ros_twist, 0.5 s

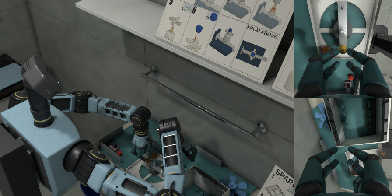R 448 -307 179, 33 -6 -94, -91 22 -34, 23, tips 19 -19 131, 19 20 131, -19 19 131, -19 -19 131. L 420 -87 70, 0 0 -100, -100 -2 0, 15, tips 19 15 131, 19 -16 131, -19 -15 131, -19 16 131. Camera -334 -983 1264, 53 60 -60, 72 -69 -5

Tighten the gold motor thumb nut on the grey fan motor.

right_twist: {linear: {x: 0.000, y: 0.000, z: 0.000}, angular: {x: 0.00, y: 0.00, z: 0.00}}
right_gripper: {position: 0.023}
right_thumb: {thumb_x: 0.000, thumb_y: 0.000, thumb_z: 0.000}
right_index: {index_x: 0.000, index_y: 0.000, index_z: 0.000}
right_middle: {middle_x: 0.000, middle_y: 0.000, middle_z: 0.000}
right_ring: {ring_x: 0.000, ring_y: 0.000, ring_z: 0.000}
left_twist: {linear: {x: 0.005, y: -0.001, z: -0.020}, angular: {x: 0.00, y: 0.00, z: -0.33}}
left_gripper: {position: 0.000}
left_thumb: {thumb_x: 0.000, thumb_y: -0.047, thumb_z: -0.026}
left_index: {index_x: 0.000, index_y: 0.067, index_z: -0.046}
left_middle: {middle_x: 0.000, middle_y: 0.065, middle_z: -0.043}
left_ring: {ring_x: 0.000, ring_y: -0.067, ring_z: -0.043}
